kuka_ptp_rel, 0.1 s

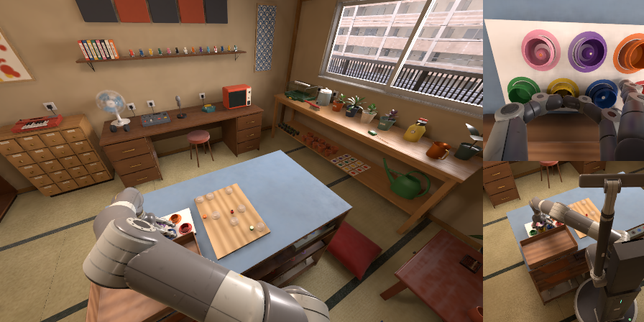R joints -64 62 -38 75 22 67 81, 553 450 48, 0 0 -100, 17 -99 0, 0, tips 0 -14 158, 30 106 171, 0 8 161, -30 105 171. Torso joints 790. Base. Camera 24 135 853, 77 -20 -61, -25 -97 0

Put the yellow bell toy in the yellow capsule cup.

GRIP(15.3)
SET_index({index_x 0.0, index_y 4.4, index_z -3.3})
SET_middle({middle_x 0.0, middle_y 1.6, middle_z 0.0})
SET_ring({ring_x 0.0, ring_y 4.9, ring_z -3.8})
